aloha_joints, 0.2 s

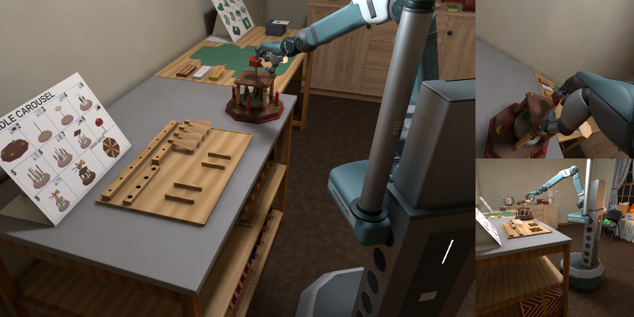R joints -26 11 111 -4 1, 602 285 984, 38 19 -91, 82 39 42, 17, tips 17 24 107, 17 70 107, 7 43 74. Torso joints 474. Base. Camera -701 617 1486, 82 -15 -56, -18 -98 -1
[-0.459, 0.196, 1.940, -0.076, 0.011, 0.18, 0.017, 0.024, 0.107, 0.017, 0.070, 0.107, 0.007, 0.043, 0.074, 0.474, 0.000, 0.000, 0.000]

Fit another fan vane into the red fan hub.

[-0.463, 0.214, 2.020, -0.221, 0.000, 0.19, 0.017, 0.024, 0.107, 0.017, 0.070, 0.107, 0.007, 0.043, 0.073, 0.474, 0.000, 0.000, 0.000]
